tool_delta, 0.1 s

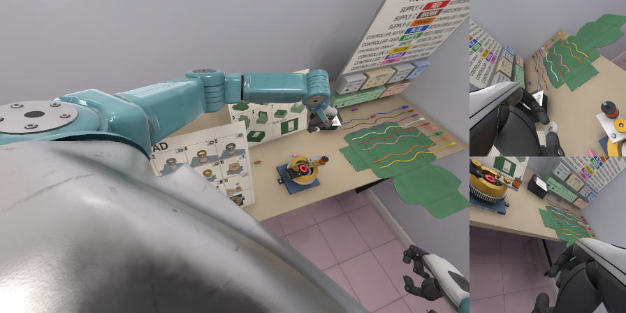R 449 512 -37, 0 100 0, 46 0 89, 16, tips 16 25 107, 17 69 107, 6 43 74. L 307 450 399, 0 100 0, -89 0 -46, 8, tips 18 -31 107, 18 -61 108, 6 -45 62. Base. Head 39 58. Camera 674, 0 85 53, 100 0 0

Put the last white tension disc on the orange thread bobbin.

R500500500500500500499i501499500m500500500 L539488519500500472492t499497497i501507497m500500500 B500500500
